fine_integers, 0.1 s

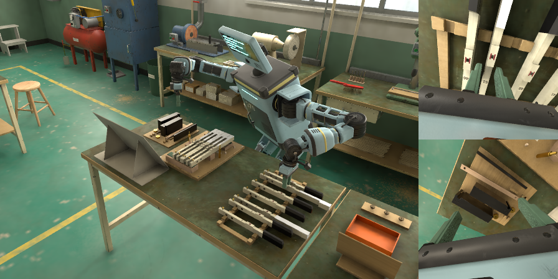R 490 -288 223, 0 0 -100, 35 94 0, 110. L 238 493 42, 0 0 -100, 92 40 0, 26. Base. Camera 1156 1461 1032, -39 -77 -50, -90 44 1
48972,-28827,22257,5602,30898,73,11000,23848,49285,4192,-17140,-26287,-37,2565,0,0,0

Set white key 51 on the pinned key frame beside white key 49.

48963,-28838,22257,5598,30879,99,11000,23858,49322,3956,-17135,-26300,-58,2565,0,-2,0
